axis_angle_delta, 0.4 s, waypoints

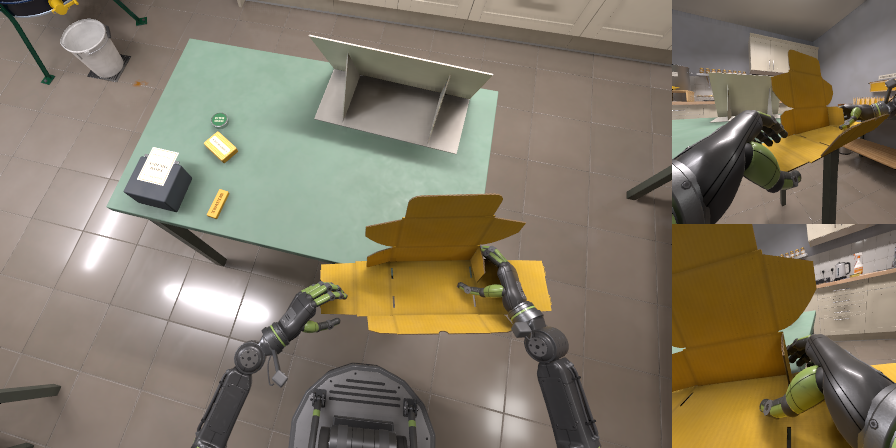R 511 -213 23, 36 75 -56, 93 -22 29, 74, tips 22 2 124, 21 91 125, 4 91 125, -12 92 122, -27 92 108. L 388 97 26, 26 -81 -53, -78 14 -60, 56, tips 15 -12 125, 21 -83 125, 4 -83 125, -13 -83 122, -28 -84 109. Base. Camera 289 55 909, 33 7 -94, 9 -99 -4

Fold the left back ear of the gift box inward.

right position: -0.2 0.0 -1.2; rotation: -0.87 -0.40 0.28 2.6; gripper: 7.3; thumb: -3.2 -0.2 -0.6; index: 0.1 -0.3 0.0; middle: 0.0 -0.1 0.0; ring: 0.0 0.0 0.0; little: 0.0 0.1 -0.1
left position: 3.1 0.4 -0.4; rotation: 0.05 0.07 -1.00 2.2; thumb: 0.0 0.0 0.0; index: 0.0 0.0 0.0; middle: 0.0 0.0 0.1; ring: 0.0 0.0 0.0
base: 0.0 0.0 0.0
